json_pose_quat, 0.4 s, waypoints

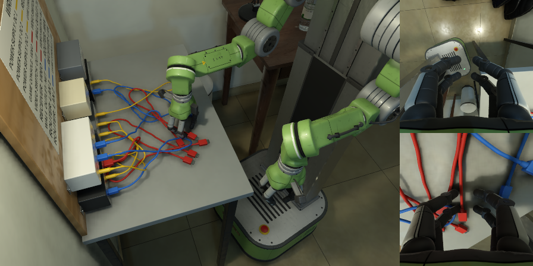R 360 -175 14, 1 0 -100, -89 -46 -1, 27, tips 18 -22 146, 18 21 146, -18 21 146, -18 -21 146. L 277 198 51, 0 0 -100, 94 -35 1, 20, tips 18 18 147, 18 -18 147, -18 -18 147, -18 18 147. Base. Camera 686 432 841, -34 -53 -78, -84 54 0
{"right": {"position": [0.360, -0.175, 0.014], "rotation": [0.000, -0.854, 0.521, -0.004], "gripper": 0.027, "thumb": [0.018, -0.022, 0.146], "index": [0.018, 0.021, 0.146], "middle": [-0.018, 0.021, 0.146], "ring": [-0.018, -0.021, 0.146]}, "left": {"position": [0.277, 0.198, 0.051], "rotation": [0.003, 0.823, 0.568, 0.000], "gripper": 0.020, "thumb": [0.018, 0.018, 0.147], "index": [0.018, -0.018, 0.147], "middle": [-0.018, -0.018, 0.147], "ring": [-0.018, 0.018, 0.147]}, "base": [0.000, 0.000, 0.000]}

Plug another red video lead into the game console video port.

{"right": {"position": [0.358, -0.169, 0.012], "rotation": [0.001, -0.854, 0.521, -0.002], "gripper": 0.028, "thumb": [0.018, -0.021, 0.146], "index": [0.018, 0.021, 0.147], "ring": [-0.018, -0.021, 0.147]}, "left": {"position": [0.278, 0.198, 0.051], "rotation": [0.003, 0.823, 0.568, -0.001], "thumb": [0.018, 0.017, 0.147], "middle": [-0.018, -0.017, 0.147]}}
